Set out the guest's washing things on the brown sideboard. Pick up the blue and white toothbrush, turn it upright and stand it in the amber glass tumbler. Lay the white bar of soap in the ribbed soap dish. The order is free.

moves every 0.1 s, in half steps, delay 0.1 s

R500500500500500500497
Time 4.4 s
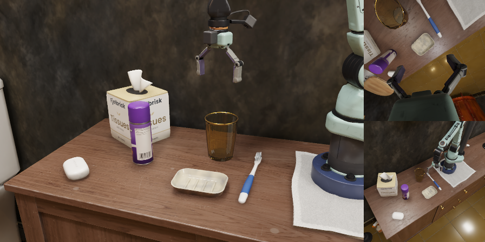C522 R520549434500600500571500430092e584476433

R504508502498498501500
R509520505494496505491
R519536510488492507500
R527552514482490512490
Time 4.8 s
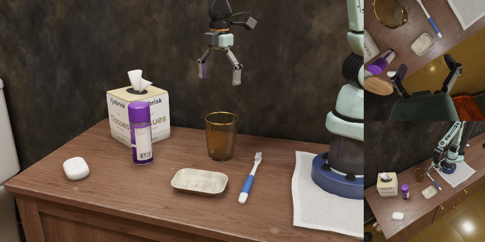C522 R521551435499600499572500430083e584476433

R536572519476484515500
R545590523471482518488
R551604525466478522500
R556612524465478523489
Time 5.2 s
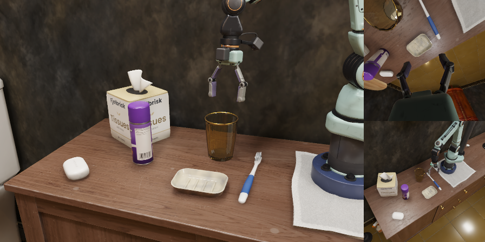C522 R526562438492599486577497437064e586475435

R557616526463478525500
R557618526463478525489
R557620529463478525500
R557622529463478525493
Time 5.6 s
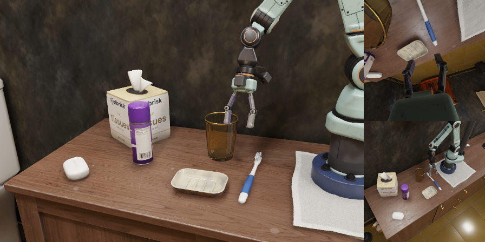C522 R535581442483592465585496448046e578478441

R553616527468478524500
R547604523471480521496
R538586518477484516500
R530568514482488512500
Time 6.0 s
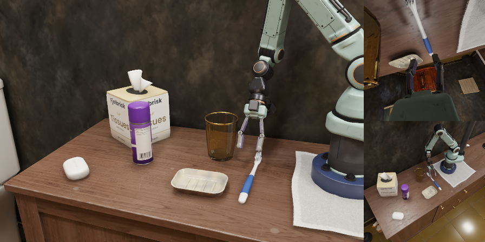C522 R543598446477582447591498458037e561492459

R522548511486492509500
hold
R505512503497498503500
hold
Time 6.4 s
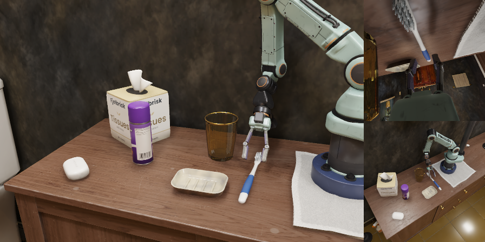C522 R546606448476576440593500462037e556503470

hold
R500502500
R499508496
R498520494500500500495
R496536488
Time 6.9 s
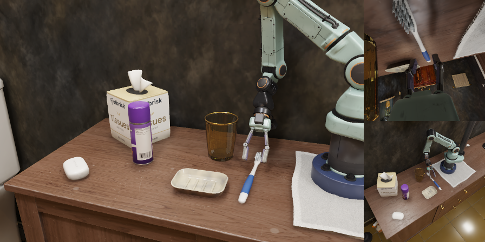C522 R546606447476576440593500462037e556504471

R494546487500500500490
R496546485
R496538488
hold
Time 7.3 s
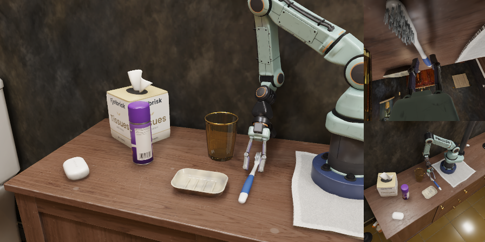C522 R546613445476576440593500462027e552510473

R499512496
hold
R500504500500500500490
R500504500500500500490
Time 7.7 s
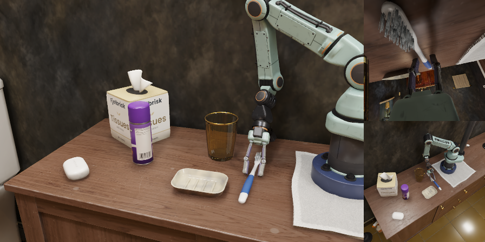C522 R545615445476576440593500462027e551513473

R500504500500500500490
R499504498502500499490
R499504498502500499491
R499504498502500499486
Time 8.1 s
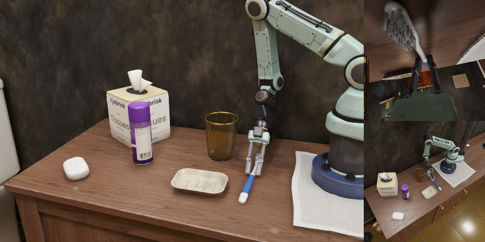C522 R545615445476576440593500462013e551513473

hold
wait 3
R500490500504500499500
R500474500509502495500
R498444507518502490500
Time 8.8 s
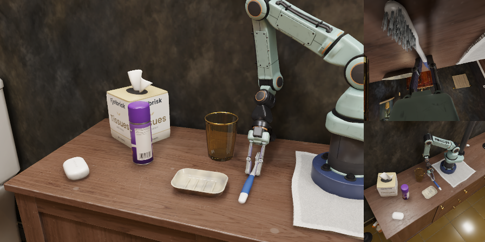C522 R545615445476577440593500462013e551513473

R494416515527504486500
R490398529536504481500
R485392538544504477500
R483390545547504475500
